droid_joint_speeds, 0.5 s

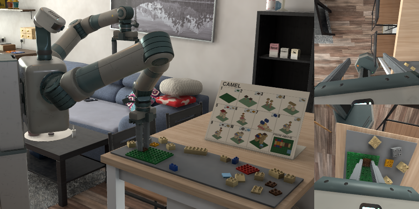R joints -50 137 37 141 -89 54 -34, 405 -246 921, 1 0 -100, 88 48 1, 30. L joints 124 48 -93 105 -61 105 -85, 518 268 1204, 0 0 -100, 58 -82 0, 128. Torso joints 672. Base. Camera -225 -1763 1546, 40 88 -26, 91 -41 1

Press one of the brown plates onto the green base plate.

[0.05, -0.06, -0.01, -0.04, 0.10, 0.01, -0.01, 0.66, 0.00, 0.00, 0.00, 0.00, 0.00, 0.00, 0.00, 0.00, 0.000, 0.000, 0.000, 0.000]
